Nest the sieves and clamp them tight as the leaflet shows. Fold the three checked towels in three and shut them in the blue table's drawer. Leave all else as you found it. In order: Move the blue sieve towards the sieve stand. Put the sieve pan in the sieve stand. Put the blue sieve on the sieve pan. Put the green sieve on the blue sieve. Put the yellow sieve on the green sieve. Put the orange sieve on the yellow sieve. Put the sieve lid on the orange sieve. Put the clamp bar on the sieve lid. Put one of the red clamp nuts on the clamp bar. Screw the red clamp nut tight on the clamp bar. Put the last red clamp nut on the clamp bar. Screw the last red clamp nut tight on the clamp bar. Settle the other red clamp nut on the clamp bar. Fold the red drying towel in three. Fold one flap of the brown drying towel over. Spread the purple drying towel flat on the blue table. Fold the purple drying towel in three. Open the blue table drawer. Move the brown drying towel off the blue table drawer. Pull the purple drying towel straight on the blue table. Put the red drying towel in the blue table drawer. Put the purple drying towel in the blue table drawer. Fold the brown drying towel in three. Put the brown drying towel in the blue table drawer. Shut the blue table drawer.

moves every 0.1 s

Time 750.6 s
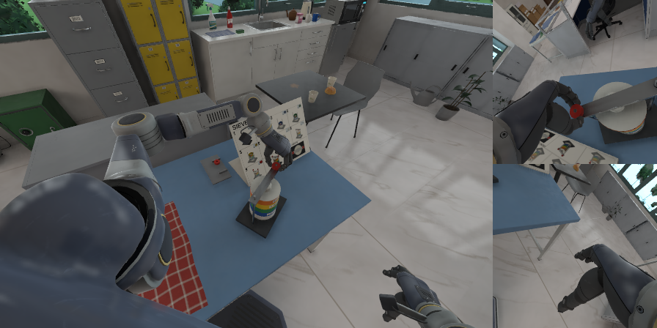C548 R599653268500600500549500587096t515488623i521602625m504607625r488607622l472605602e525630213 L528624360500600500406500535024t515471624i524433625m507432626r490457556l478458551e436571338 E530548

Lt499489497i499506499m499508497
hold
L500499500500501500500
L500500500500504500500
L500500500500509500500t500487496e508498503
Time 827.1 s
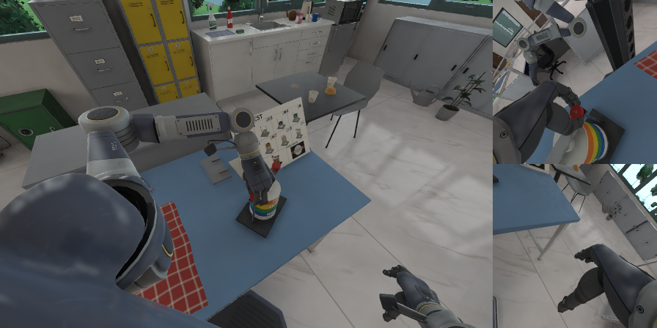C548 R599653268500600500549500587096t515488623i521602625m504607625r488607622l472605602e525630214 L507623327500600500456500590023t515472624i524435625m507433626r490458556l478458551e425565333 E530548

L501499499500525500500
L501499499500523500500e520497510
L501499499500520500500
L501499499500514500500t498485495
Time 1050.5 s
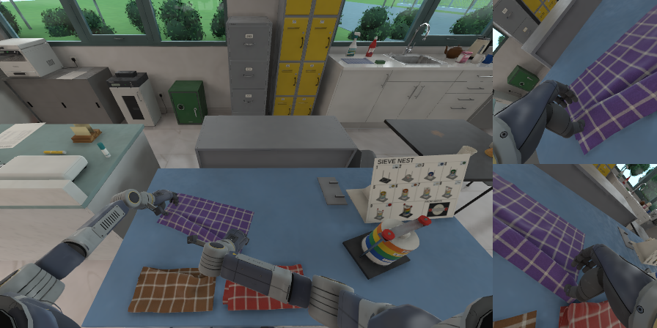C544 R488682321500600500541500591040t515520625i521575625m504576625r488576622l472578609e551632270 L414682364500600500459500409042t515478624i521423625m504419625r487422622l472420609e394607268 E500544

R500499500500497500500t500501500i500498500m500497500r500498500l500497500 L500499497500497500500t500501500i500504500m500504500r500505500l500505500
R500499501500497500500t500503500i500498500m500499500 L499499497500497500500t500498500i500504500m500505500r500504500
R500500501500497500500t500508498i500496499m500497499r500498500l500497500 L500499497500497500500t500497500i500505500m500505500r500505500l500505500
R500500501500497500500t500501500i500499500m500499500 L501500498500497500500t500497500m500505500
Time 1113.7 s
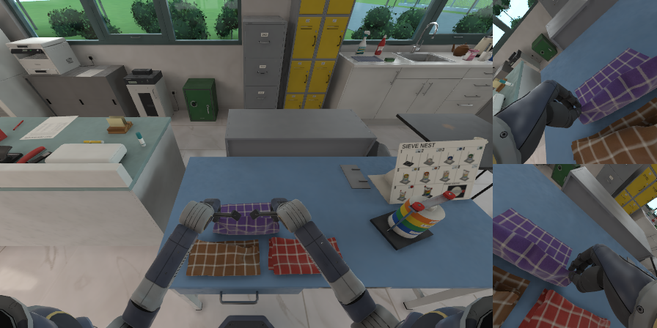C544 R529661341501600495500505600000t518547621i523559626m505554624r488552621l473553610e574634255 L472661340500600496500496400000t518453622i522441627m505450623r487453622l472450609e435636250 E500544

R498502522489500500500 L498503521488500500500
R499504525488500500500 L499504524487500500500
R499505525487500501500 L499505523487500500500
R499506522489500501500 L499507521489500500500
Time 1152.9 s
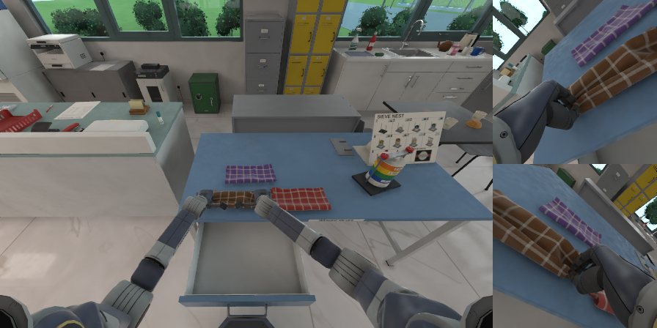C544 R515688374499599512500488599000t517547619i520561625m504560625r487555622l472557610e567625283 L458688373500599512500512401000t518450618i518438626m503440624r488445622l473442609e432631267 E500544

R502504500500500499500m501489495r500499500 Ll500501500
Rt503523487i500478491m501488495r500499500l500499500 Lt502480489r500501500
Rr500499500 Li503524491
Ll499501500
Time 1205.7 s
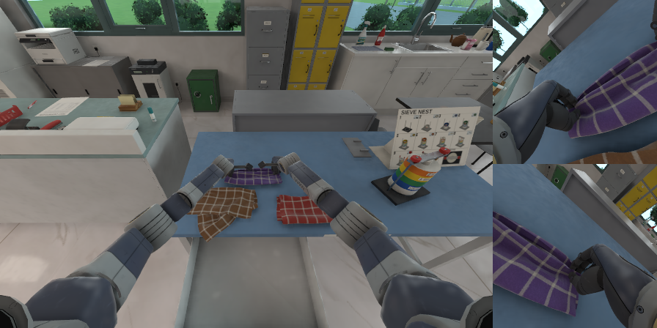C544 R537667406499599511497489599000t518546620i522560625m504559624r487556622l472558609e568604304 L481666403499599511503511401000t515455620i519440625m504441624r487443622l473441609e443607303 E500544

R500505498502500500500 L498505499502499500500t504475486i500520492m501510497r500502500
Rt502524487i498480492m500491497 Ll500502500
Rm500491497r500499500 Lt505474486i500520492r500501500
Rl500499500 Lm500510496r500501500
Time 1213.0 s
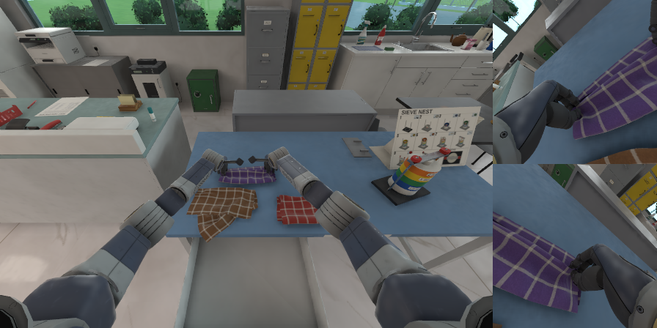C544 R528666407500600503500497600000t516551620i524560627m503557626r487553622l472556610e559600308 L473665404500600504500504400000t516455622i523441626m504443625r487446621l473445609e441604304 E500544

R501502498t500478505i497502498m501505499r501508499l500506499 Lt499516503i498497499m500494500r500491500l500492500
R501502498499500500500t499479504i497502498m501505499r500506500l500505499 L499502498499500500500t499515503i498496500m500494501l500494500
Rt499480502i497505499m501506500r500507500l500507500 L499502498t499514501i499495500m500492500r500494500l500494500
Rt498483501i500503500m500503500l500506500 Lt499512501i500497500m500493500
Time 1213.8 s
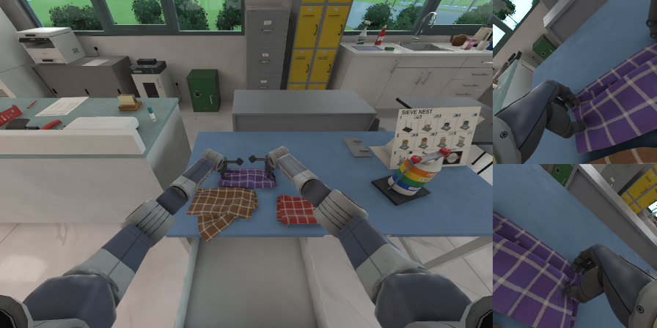C544 R528666407499600502501498600034t515519624i521568626m504568625r488569621l472570609e557599308 L473666404500600502500502400033t515479624i521433625m504429625r487432621l473430609e442604305 E500544

Rt499492500i500505500m500505500r500504500l500505500 Lt500509500i500493500m500493500r500495500l500495500
R501504497499500499500 L499503497499500501500i500494500r500497500
Rt499493500i500505500m500505500r500505500l500504500 Lt500509500i500492500m499493500r500496500l500495500
Rt499494500 L499503498499499500500i500493501r500497500
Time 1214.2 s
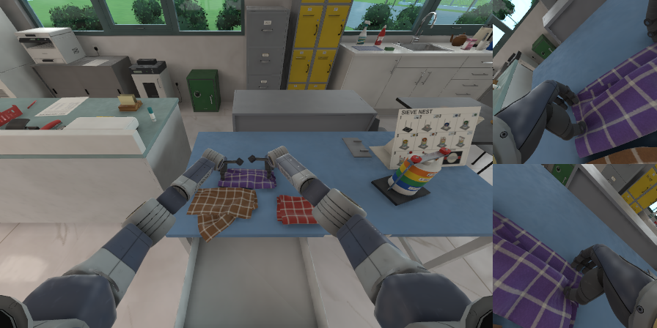C544 R528666407500600501501499600044t515515624i521573626m504573625r488573621l472576609e557598309 L473666404500600502499502400043t515483623i521427625m504423624r487427622l473424609e442603305 E500544

Rt499493500i500504500m500505500r500505500l500505500 Lt500511501i500490501m500493501r500495500l500496500
R501504497499500500500i500503500 L499503498499500500500i500490501l500497500
Rt499492501i500505500m500505500r500505500l500505500 L499504498t501511500i500487500m500493501r500495500l500495500
R501504498m500503500 Li500487500
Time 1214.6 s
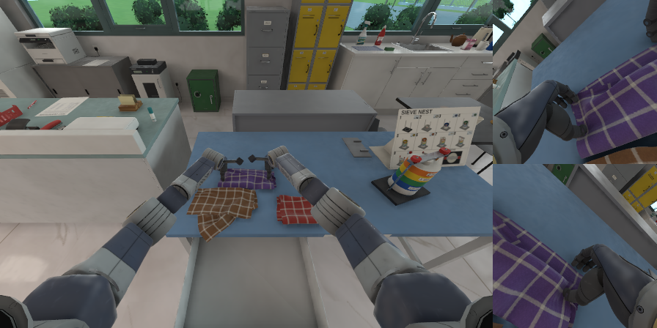C544 R528666407500600500501500600052t515511624i521578626m504579625r488579621l472581609e556598309 L473666404500600501500501400054t515489624i521423625m504418625r487421622l473419610e442603306 E500544

Li500488500
Rt498497500 Lt500497500i500501500m500501500r500505500l500505500
Rt498498500 Lt500485500i500508500m500505500
Rt498499500 Lt501475497i500514498m500508499
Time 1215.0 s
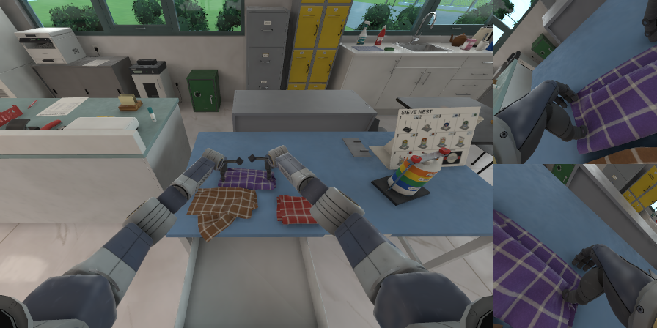C544 R528666408500600500501500600056t515509624i521580626m504580625r488581621l472583609e555597309 L473666404500600501500501400054t515488624i521422625m504417625r487423622l473421610e442603306 E500544

Rt498500500 Lt502473496i499515498m500508499l500502500
Rt498501500 Lt501485497m500507499r500505500l500505500
Rt498502500 Lt500498500i500505500m500505500r500508500l500508500
Lt499504502m500504501r500508500l500508500
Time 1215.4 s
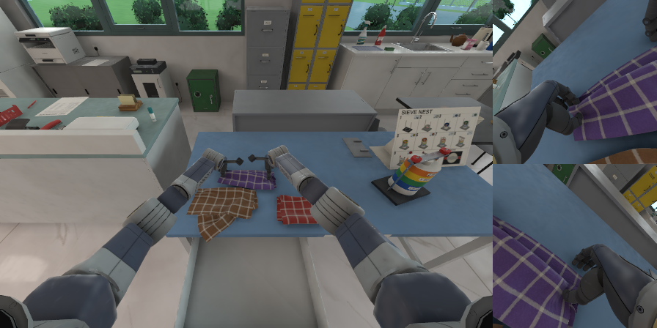C544 R528666407500600499501501600056t515509624i521580626m504580625r488581621l472583609e555597309 L473666404500600501500501400020t516465621i521435624m504427624r487429622l473427610e443603305 E500544

Rt499503500 Lt499506502i500501501r500506500l500506500
Rt499504500 Lr500504500l500504500
Lt500504501m500502500r500503500l500503500
Rt498505500 Lt500504501r500502500
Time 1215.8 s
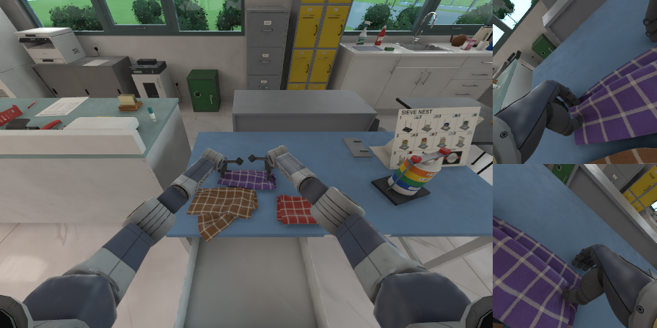C544 R528666407500600499501501600055t515510624i521580626m504580625r488581621l472583609e555597309 L473666404500600501500501400023t515470623i521436625m504429625r487435622l473433610e443603306 E500544

Lr500502500l500502500
R502503498t499506500 Lt500503501
R502502498t499505500i500501500m500501500l501501500 L500502497t500503501
R502499498 L500499497t500505501i500497501m500499501r500498500l499498500
R501496497t499503500i500501500m500501500r500501500l500501500 L500496498t500504501m500500501r500495500l499496500
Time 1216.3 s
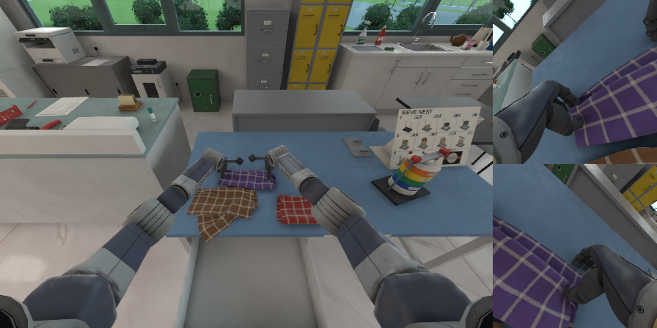C544 R529666407500600499501501600052t515514624i521581626m504581625r488581621l473584609e556598309 L473666404500600501500501400026t515473624i521435625m504430625r487437622l473435610e442603305 E500544

R501491497t499501500 L500492498499500500500t500511501i500487501m500492501r500489500l500485500
R501487496500499500500m500501500r500501500l500501500e508496501 L499487498499500500500t500505500i500491500m499495500r500492500l500491500e496494504
R500485495498500500500t501497500i500501500r500501500 L500485498498500500500t500507500i500491500m500494500r500489500l500490499
R500483494497500500500 L500484498497500500500t500508500i500492500m500494500r500489500l500492499
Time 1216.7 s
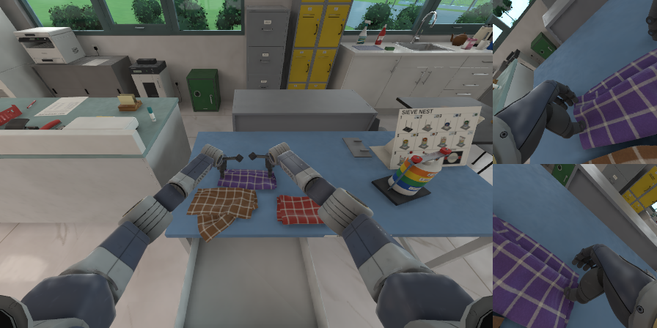C544 R529662406500600498501502600053t514514624i521582626m504582625r488582621l472585609e560597308 L473662403500600499500499400042t515481624i521424625m504424626r487426622l472423609e440601306 E500544

R499483492496500500500t501497500 L501483499496500500500m500494500
R500483491495500500500 L500482499495500500500l500496500
R501483491494500500500 L500483499494500500500
R500485492494500500500 L500485499494500500500
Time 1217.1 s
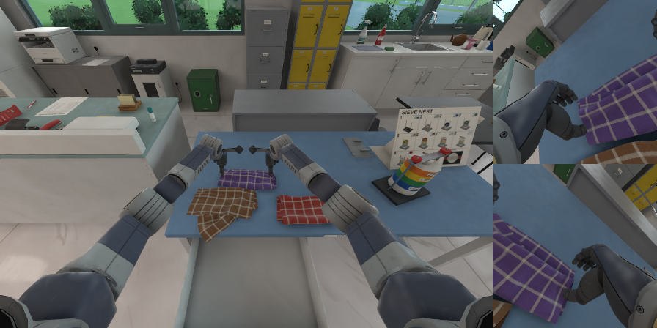C544 R529655402500600491501509600055t515512624i521582626m504582625r488582621l473585609e562595309 L473655403500600491500491400056t515488625i521418626m504418626r487417622l472415609e442597309 E500544

R499488494495500501500 L500488499495500500500
R500493495 L500491498497500500500
R500496496499500500500
L500498498
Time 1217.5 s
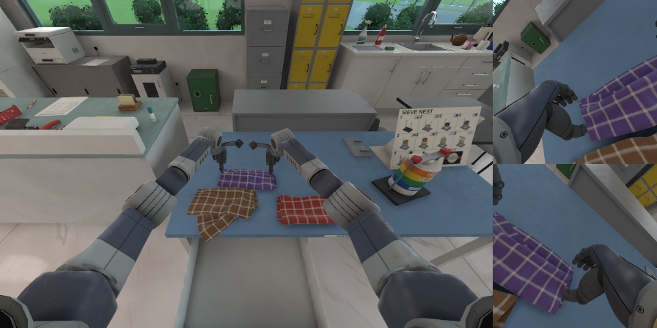C544 R529651401499599486501514599056t515512624i521582626m504582625r488582621l473585609e563594310 L473651403500599486500486401056t515488625i521418626m504418626r487417622l472415609e444593310 E500544

hold
hold
B499498500
B495490500
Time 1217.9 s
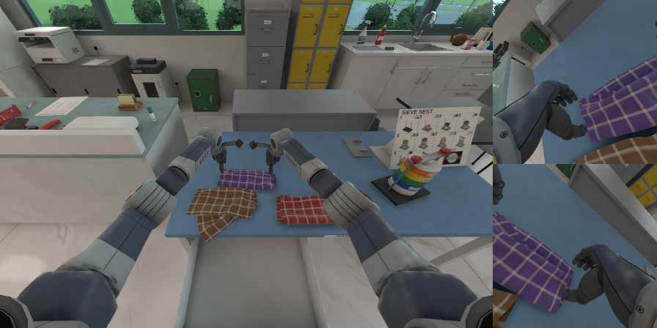C544 R529651400500599486501514599056t515512624i521582626m504582625r488582621l473585609e563594310 L473651403500599486500486401056t515488625i521418626m504418626r487417622l472415609e444593310 E500544

B489477500
B483464500
B478454499
B476450499
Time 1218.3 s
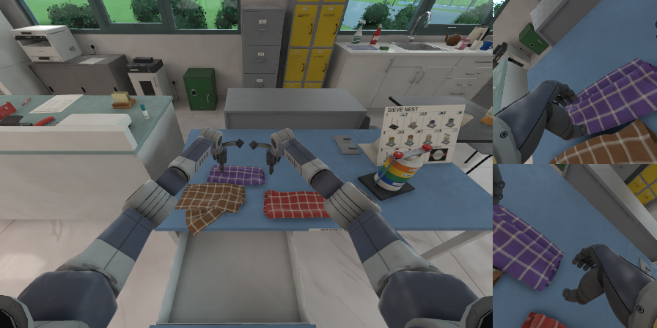C544 R529651400500599486501514599056t515512624i521582626m504582625r488582621l473585609e561594311 L474651403500599486500486401056t515488625i521418626m504418626r487417622l472415609e442593311 E500544

B477452500
B481459500
B486470500
B492484500
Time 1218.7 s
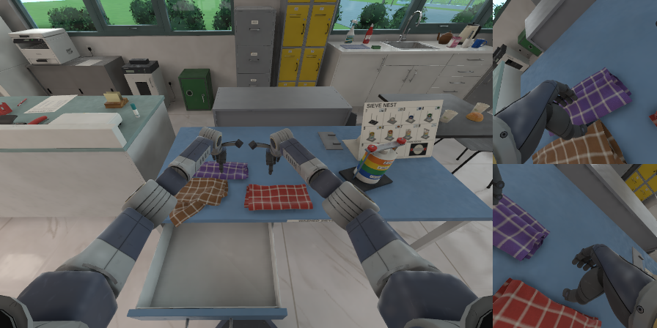C544 R528651401499599486501514599056t515512624i521582626m504582625r488582621l473585609e560594311 L472651404499599486500486401056t515488625i521418626m504418626r487417622l472415609e442593311 E500544

hold
hold
hold
hold
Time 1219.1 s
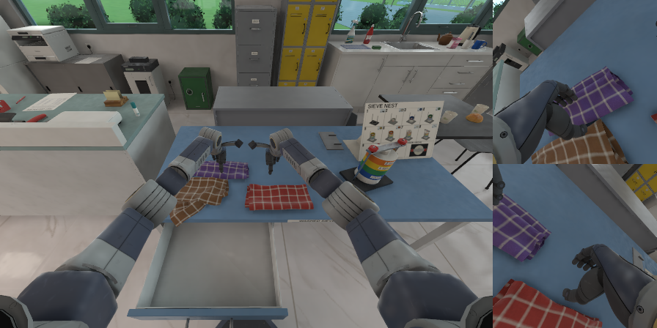C544 R529651401500599486501514599056t515512624i521582626m504582625r488582621l473585609e563593309 L473652403500599486500486401056t515488625i521418626m504418626r487417622l472415609e445593310 E500544

hold
hold
hold
hold
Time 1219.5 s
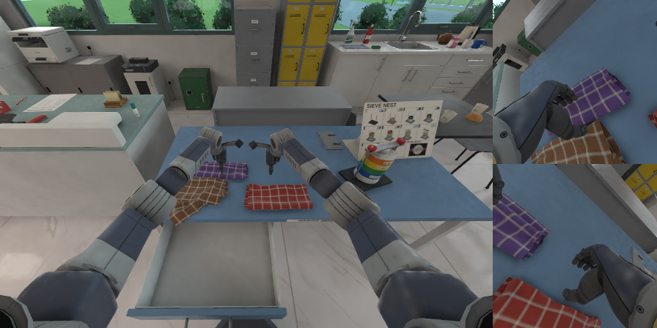C544 R529651401500599486501514599056t515512624i521582626m504582625r488582621l473585609e562594310 L473651403500599486500486401056t515488625i521418626m504418626r487417622l472415609e444593311 E500544

hold
hold
R503498495501500500500t500499500i500501500m500501500r500501500l500501500 L502498495501500500500t500501500i500499500r500499500l500499500
R506498491502500500500t500497500i500503500m500503500r500503500l500502500 L504497491502500500500t500503500i500497500m500498500r500498500l500498500
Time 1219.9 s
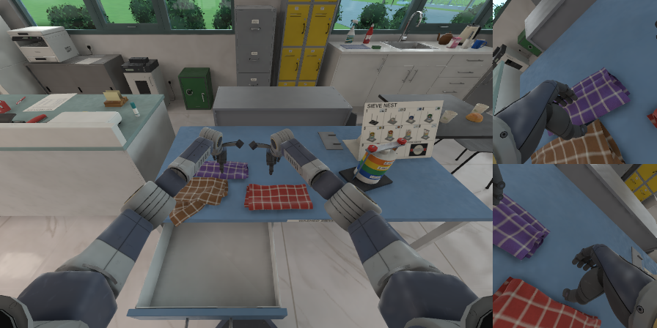C544 R529651400500599487501513599057t515511624i521583626m504583625r488583621l472586609e564594309 L474651402500599487500487401057t515489625i521417626m504418626r487417622l472414609e443594310 E500544

R510497485504500500500l500502500 L507497485504500500500r500498500
R514495480506500500500t500496500i500504500m500504500r500504500l500503500 L512496479506500500500t500504500i500497500m500496500r500496500l500497500
R517495475508500500500 L515494474508500500500i500497500
R519494472509500500500t500496500i500503500m500504500r500504500 L517493471509500500500t500504500i500496500m500495500r500496500l501499500
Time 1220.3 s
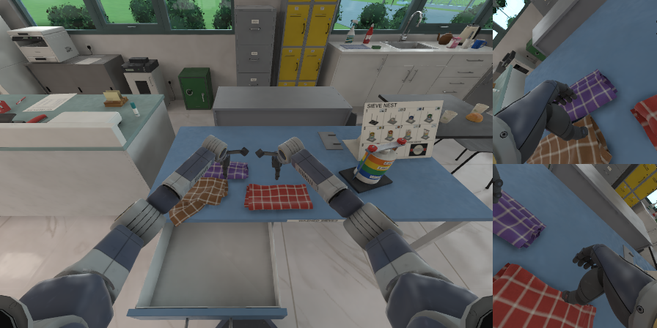C544 R536649391500600497501503600065t515507624i521587626m504587625r488587621l472589609e576603301 L479649394500600497500497400065t515493625i521413626m504413626r487413622l472411609e436603304 E500544

R520494470509500500500i500503500l500503499 L518493470509500500500r500497500l501499500
R519493471509499500500t500496500i500504500m500504500r500504500l500504499 L519493471509500500500t500505500i500496500m500495500r500496500l500496499
R519494472509499500500t500496500m500503500r500503500l500504499e521519466 L518494472509500500500r500497500l500496499
R519494472509500500500t500496500i500504500m500504500r500504500l500503499 L518494472509500500500t500505500i500495500m500496500r500495500l500495498
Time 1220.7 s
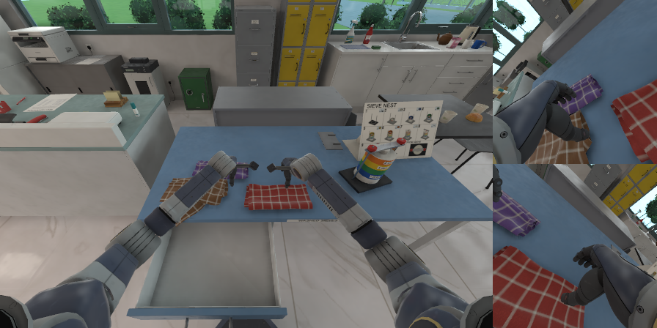C544 R544647380500599512500488599074t515502624i521591626m504591625r487592621l472593608e587614285 L487646382500599512500512401075t515498625i521409626m504408626r487408622l473407608e433613295 E500544

R519496472508500500500t500496500m500503500r500503500l500503499 L517495472508500500500e497514484
R518498473508500499500t500496500i500504500m500504500r500504500l500503499 L517498472509501500500t500504500i500496500m500496500r500495500l499496498e498514484
R516501475509500499500t500496500i500504500m500504500r500504500l500503499 L515501474509500500500
R515504477510500500500t500496500i500504500m500504500r500504500l500503498 L515504476510500500500t500504500i500496500m500495500r500496500l500497498
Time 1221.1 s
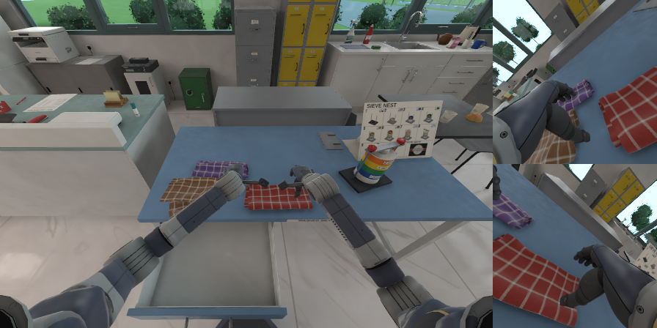C544 R551646371500597524500476597083t514498624i521596626m504596625r487596621l472596606e589623267 L493646373500597524500524403083t515502625i521404626m504404626r487403622l472403606e432620287 E500544

R515506479510500500500t501497500i500503500m500504500r500504500l500503498 L514507477510500500500l500498499
R514508479510500500500t501496500i500504500m500504500r500504500l500504498 L514508477510500500500t500504500i500496500m500495500r500496500
R513509480510499500500m500504500r500503500l500501500 L513508478510500500500t500503500
R512508481509500500500t500498500i500502500r500502500l501500500e476511459 L512508479510500500500t500503499i500497499m500497499r500496500l500498499
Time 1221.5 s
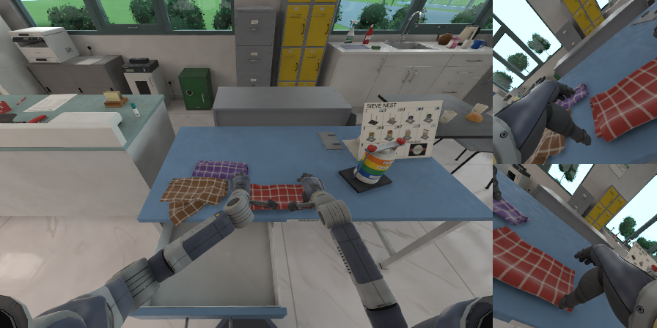C544 R557649363500592539500461592093t515493624i521601626m504601625r487601622l472600604e580632246 L499649364500592539500539408094t515507624i521399626m504399626r487399622l472401605e434627277 E500544

R513506483509500500500t500497499i500502499m500503500r500503500l500502499e485504465 L511508481509500500500t500503499i500498499m500497499l500497499
R513506484509500500500r500503500e499498469 L512508482509500500500m500498500
R513508484508501500500t500497499i500504499m500503500r500504500l499505497e514492473 L511508482508500500500t500503499i500495498m500497500r500497500l500497498
R512511484507501500500e528486478 L510510483508500500500i500494498l500498499
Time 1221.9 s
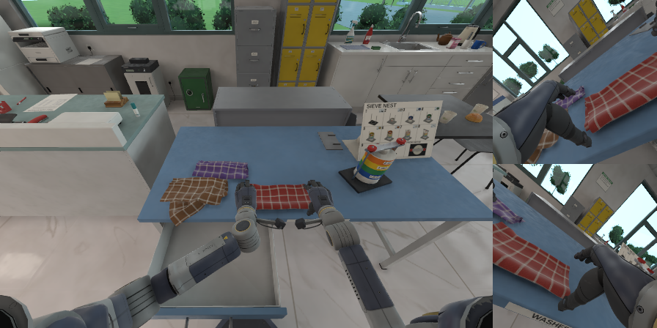C544 R563652357500586551500449586096t515490623i521600626m504604625r487605622l472602604e579632232 L505652357500586550500550414096t515510624i521401626m504395625r487395622l472398603e436631269 E500544

R509514486506500500500t500498500i500506498m500502500r500502500l500503498e535482485 L509512486507500500500l500498499
R506518489505500500500e528485492 L507517489505501500500i500495498
R503520493503500500500i500502499m500501500e516491497 L503520493503501500500
R501520497e506497501 L500520497
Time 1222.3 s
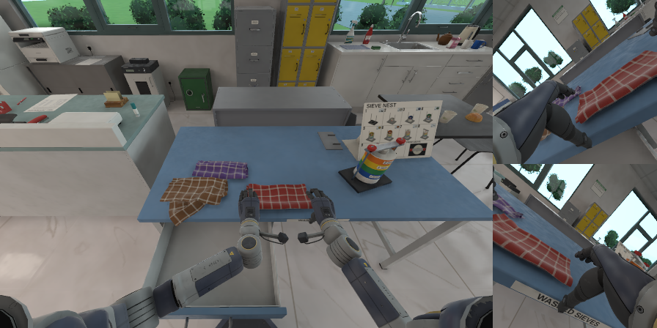C544 R566660352500582558500442582096t515488623i521603625m504606625r487607622l473602604e590626227 L508660352500582557500557418096t515512623i521399626m504394625r487393622l472396602e437633264 E500544

R499517499e500500502 L499517499
R499512499e498501502 L499512499
R500506499e499501501 L499507499
R500502499e500500501
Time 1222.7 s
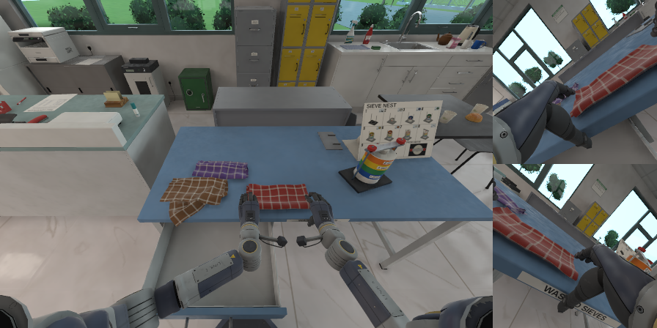C544 R566665352500582557500443582096t515488623i521602626m504606625r487607622l473602603e589626228 L508665352500582557500557418096t515512623i521399626m504394625r487393622l472396602e437634264 E500544

hold
hold
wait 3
R499498500
hold
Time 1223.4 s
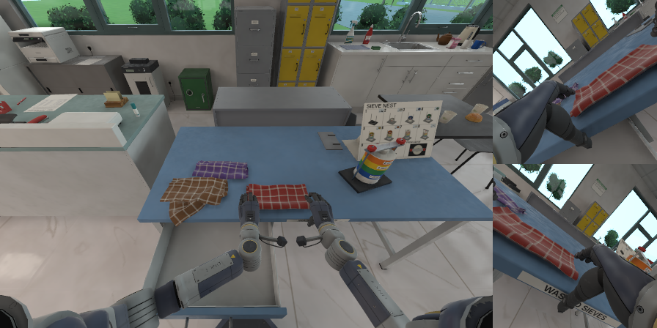C544 R566665352500582557500443582096t515488623i521602626m504606625r487607622l473602603e590626228 L508665352500582557500557418096t515512623i521399626m504394625r487393622l472396602e437634264 E500544

hold
R500500499
hold
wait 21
R499505500 L499505501
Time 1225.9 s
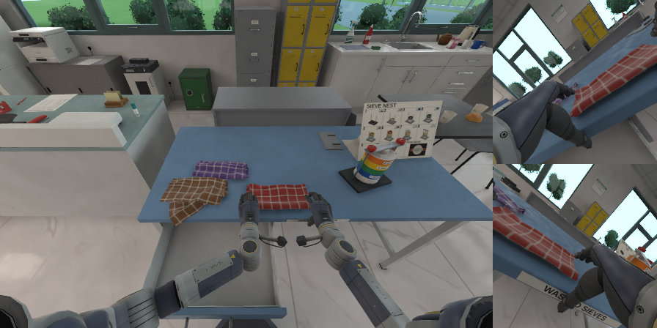C544 R566665353500582557500443582096t515488623i521602626m504606625r487607622l473602603e590626228 L508665352500582557500557418096t515512623i521398626m504394625r487393622l472396602e437634264 E500544

R499511501e492505502 L499511501
R499515501e494504503 L500515501
R500516500e495503502 L500517500
R499514499e494503502 L499514499
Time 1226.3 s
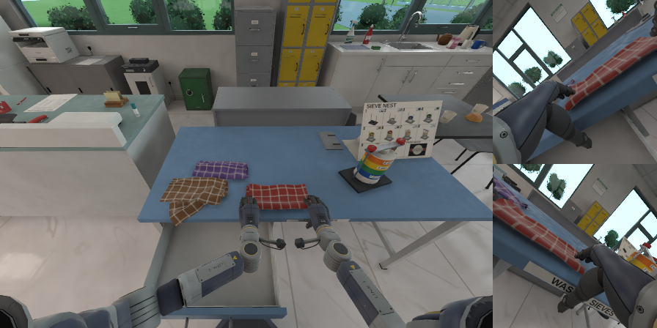C544 R566672353500582557500443582096t515488623i521602626m504606625r487607622l473602603e587628229 L508672353500582557500557418096t515512623i521398626m504394625r487393622l472396602e438633265 E500544

R500511499e496503502 L499511499
R499508499e497502501 L500508499
R499506498t500502501i500502500m500498500r500497500l499501500e498501501 L500505499t500498501i500498500m500502501r501502500l500502501
R500504497502500500500e502499500 L499504497502500500500m500502500
